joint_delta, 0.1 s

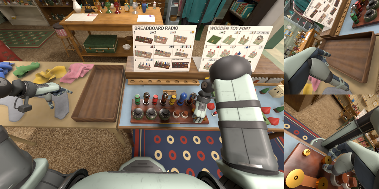R joints 112 0 -36 86 -60 -58 -143, 394 -305 811, 0 0 -100, -95 32 0, 20, tips 12 22 104, 20 56 104, 4 54 105, -8 36 47. L joints 151 10 -59 117 -62 -18 -54, 402 387 975, 0 0 -100, -86 50 0, 61, tips 12 11 103, 13 -89 104, 5 -36 62, -9 -34 55. Torso joints 670. Base. Camera 126 9 1396, 59 1 -80, 2 -100 1

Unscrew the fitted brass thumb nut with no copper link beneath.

R524592550505516512626500t501501500i500500500m500501500r500500500 L501498500502500500500501t500500500i500499500m500500500r500500500 B500500500
